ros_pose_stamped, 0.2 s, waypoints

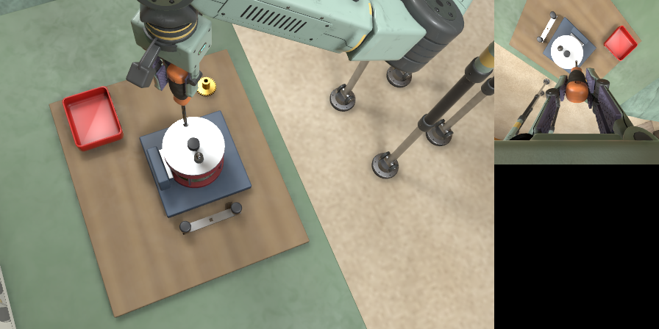R 819 37 1076, 0 0 -100, 54 -84 0, 31. Base. Camera 941 377 1752, -21 -25 -95, -88 48 7
pose: {position: {x: 0.8188, y: 0.0365, z: 1.0755}, orientation: {x: 0.960, y: 0.279, z: -0.001, w: 0.002}}
gripper: {position: 0.0311}
base: {forward: 0.0000, left: 0.0000, turn_left: 0.000}

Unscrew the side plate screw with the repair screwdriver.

pose: {position: {x: 0.8175, y: 0.0384, z: 1.0725}, orientation: {x: 0.866, y: 0.500, z: 0.000, w: 0.002}}
gripper: {position: 0.0000}
base: {forward: 0.0001, left: 0.0002, turn_left: 0.000}
